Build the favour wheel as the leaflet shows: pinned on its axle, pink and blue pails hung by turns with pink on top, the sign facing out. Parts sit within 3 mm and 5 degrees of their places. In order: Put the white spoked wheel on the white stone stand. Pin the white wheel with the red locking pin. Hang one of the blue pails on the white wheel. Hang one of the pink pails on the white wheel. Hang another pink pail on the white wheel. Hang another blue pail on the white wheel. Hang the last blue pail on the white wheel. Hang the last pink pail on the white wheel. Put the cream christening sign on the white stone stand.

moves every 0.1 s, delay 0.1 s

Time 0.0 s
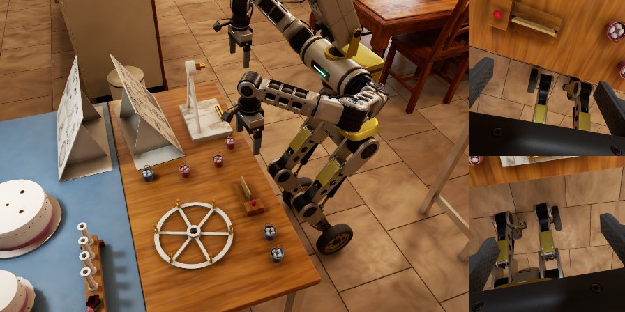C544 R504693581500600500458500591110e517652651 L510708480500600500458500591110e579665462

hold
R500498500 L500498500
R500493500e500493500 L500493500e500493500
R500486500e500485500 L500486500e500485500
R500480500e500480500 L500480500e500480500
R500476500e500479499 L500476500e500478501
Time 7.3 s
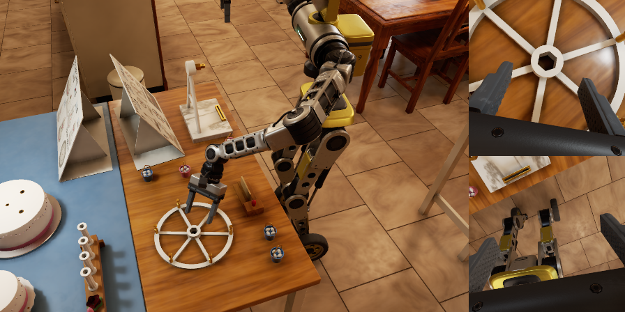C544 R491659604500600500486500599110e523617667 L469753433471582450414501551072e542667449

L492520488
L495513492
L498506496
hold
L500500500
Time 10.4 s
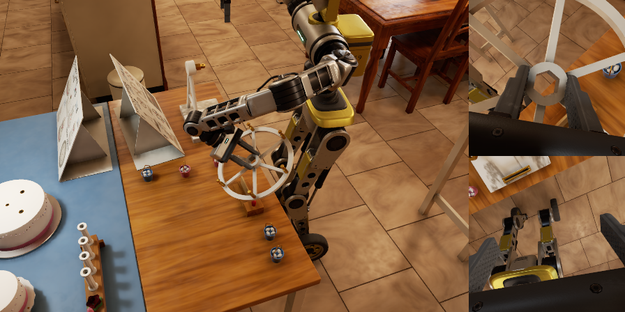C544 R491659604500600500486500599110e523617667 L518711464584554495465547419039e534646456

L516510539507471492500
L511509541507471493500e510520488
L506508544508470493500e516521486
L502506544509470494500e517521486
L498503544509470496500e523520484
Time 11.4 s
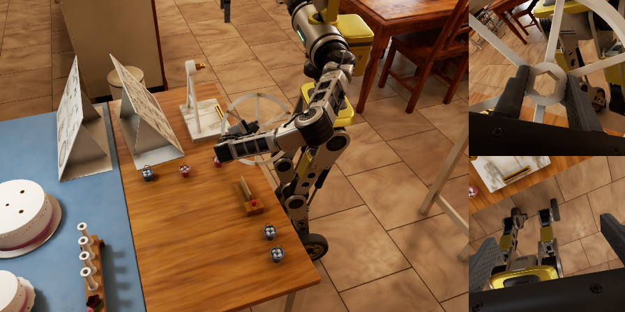C544 R491659604500600500486500599110e523618667 L520715510542525587553571454039e555663443

L485494539510470502500
L484494538510470503500
L483492537510470504500
L481492536509470505500
L479491533508470506500e508512500
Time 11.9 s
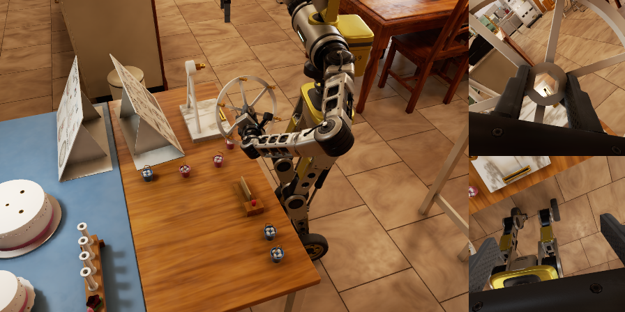C544 R491659604500600500486500599110e523617667 L511711531488507599561579502039e566668440

L478491530507471506500e502518503
L479493524505475506500e501524504
L481495519503479505500e501529506
L481494517503480505500e502535509
L483493516503481505500e503539512
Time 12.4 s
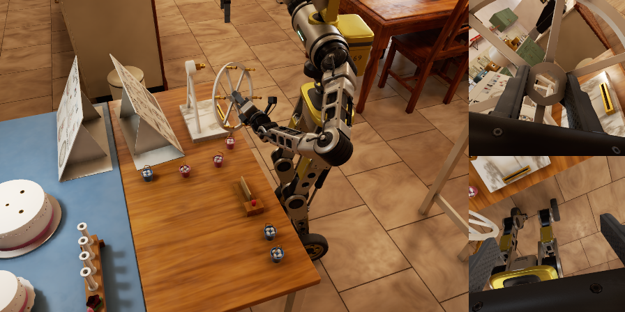C544 R491659604500600500486500599110e523617667 L500706544446494584543584534039e567682443

L485494515502482505500
L486494515502483506500
L485492518502481507500e489540525
L483491522501477508500e480543535
L481491527500474508500e473547549
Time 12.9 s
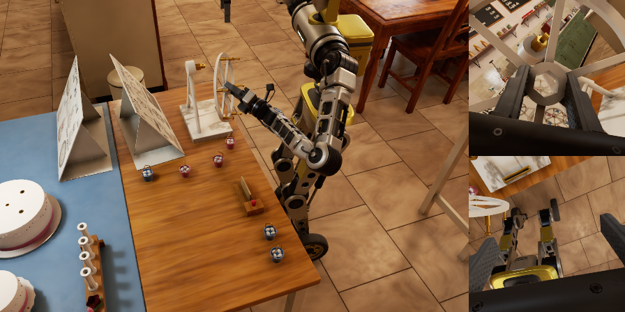C544 R491659604500600500486500599110e523617667 L491702553421482558516586549039e563704455

L480490533500473508500e470549564
L480488538499475508500e471544574
L480488541499480506500
L482488538499487504500
L485491529499493502500
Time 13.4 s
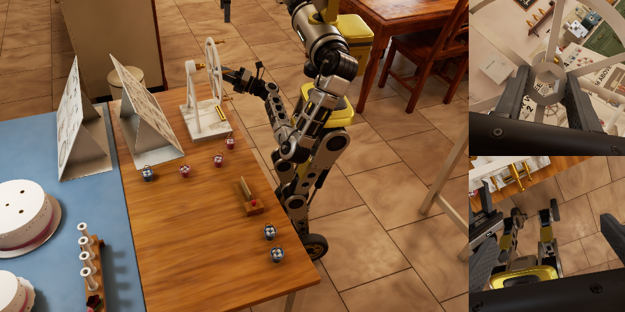C544 R491659604500600500486500599110e523617667 L480696573407472522485587548039e549723492

L489494517
L495497507
hold
hold
L494501498
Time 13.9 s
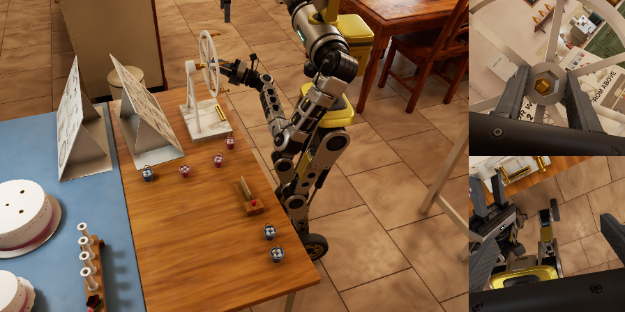C544 R491659604500600500486500599110e523617667 L477694577406472521484587547039e546724497

L488501496501500501500
L486500495
L487500496
L489500496
L491500496
